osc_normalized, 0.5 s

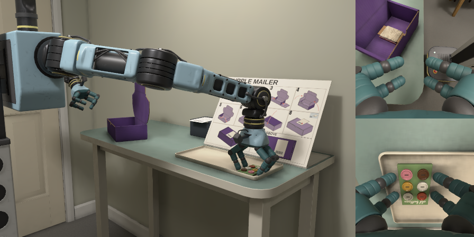R 471 -582 806, 0 0 -100, -4 100 0, 55, tips 19 -36 118, 19 36 118, -19 36 118, -19 -36 118. L 372 240 921, 5 -74 -67, -100 -6 0, 30, tips 19 23 109, 19 -23 109, -19 -23 109, -19 23 109. Base. Camera -304 -1105 1126, 66 73 -17, 74 -67 0

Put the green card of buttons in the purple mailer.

[-0.001, 0.007, -0.018, 0.000, 0.000, 0.000, 0.60, 0.000, 0.076, -0.053, 0.000, -0.088, -0.053, 0.000, -0.090, -0.054, 0.000, 0.096, -0.053, 0.000, 0.000, 0.000, 0.000, 0.000, 0.000, 0.46, 0.000, 0.000, 0.000, 0.000, 0.000, 0.000, 0.000, 0.000, 0.000, 0.000, 0.000, 0.000, 0.000, 0.000, 0.000]
